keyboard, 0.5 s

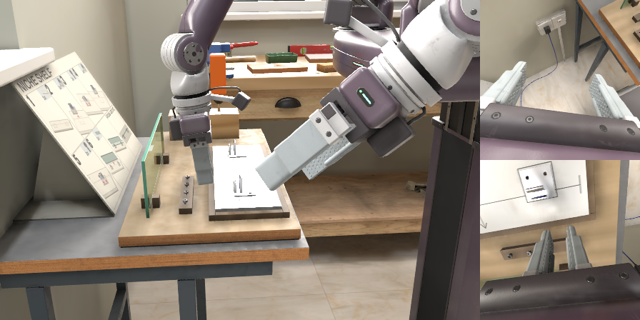R -69 323 814, 12 99 0, 7 -1 -100, 22. L 53 174 455, -69 69 19, 47 24 85, 94. Base. Camera 1190, 0 34 94, 100 1 0

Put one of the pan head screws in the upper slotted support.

R> a24 f7 s10 j5
